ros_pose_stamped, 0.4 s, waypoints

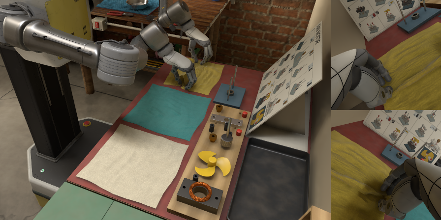R 544 103 15, 3 6 -100, 100 0 3, 19, tips 16 36 132, 25 72 135, 7 71 134, -11 73 132. L 546 296 15, 3 -7 -100, -100 0 -3, 11, tips 18 -43 130, 24 -70 135, 6 -71 134, -12 -72 131. Base. Camera 855 -846 677, -29 72 -63, 92 38 1
right_pose: {position: {x: 0.5442, y: 0.1028, z: 0.0152}, orientation: {x: -0.707, y: -0.706, z: -0.034, w: 0.012}}
right_gripper: {position: 0.0189}
right_thumb: {thumb_x: 0.0164, thumb_y: 0.0365, thumb_z: 0.1323}
right_index: {index_x: 0.0246, index_y: 0.0722, index_z: 0.1350}
right_middle: {middle_x: 0.0067, middle_y: 0.0709, middle_z: 0.1340}
right_ring: {ring_x: -0.0112, ring_y: 0.0727, ring_z: 0.1318}
left_pose: {position: {x: 0.5456, y: 0.2963, z: 0.0152}, orientation: {x: 0.705, y: -0.708, z: 0.036, w: 0.016}}
left_gripper: {position: 0.0109}
left_thumb: {thumb_x: 0.0177, thumb_y: -0.0432, thumb_z: 0.1304}
left_index: {index_x: 0.0243, index_y: -0.0700, index_z: 0.1349}
left_middle: {middle_x: 0.0061, middle_y: -0.0706, middle_z: 0.1338}
left_ring: {ring_x: -0.0116, ring_y: -0.0725, ring_z: 0.1314}
base: {forward: 0.0000, left: 0.0000, turn_left: 0.000}

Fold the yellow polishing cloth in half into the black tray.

right_pose: {position: {x: 0.5440, y: 0.1021, z: 0.0123}, orientation: {x: -0.708, y: -0.706, z: -0.032, w: 0.013}}
right_gripper: {position: 0.0436}
right_thumb: {thumb_x: 0.0127, thumb_y: 0.0175, thumb_z: 0.1345}
right_index: {index_x: 0.0244, index_y: 0.0756, index_z: 0.1353}
right_middle: {middle_x: 0.0066, middle_y: 0.0793, middle_z: 0.1352}
right_ring: {ring_x: -0.0111, ring_y: 0.0770, ring_z: 0.1309}
left_pose: {position: {x: 0.5447, y: 0.2968, z: 0.0124}, orientation: {x: 0.705, y: -0.708, z: 0.035, w: 0.018}}
left_gripper: {position: 0.0475}
left_thumb: {thumb_x: 0.0125, thumb_y: -0.0134, thumb_z: 0.1344}
left_index: {index_x: 0.0247, index_y: -0.0768, index_z: 0.1357}
left_middle: {middle_x: 0.0071, middle_y: -0.0787, middle_z: 0.1358}
left_ring: {ring_x: -0.0116, ring_y: -0.0763, ring_z: 0.1312}
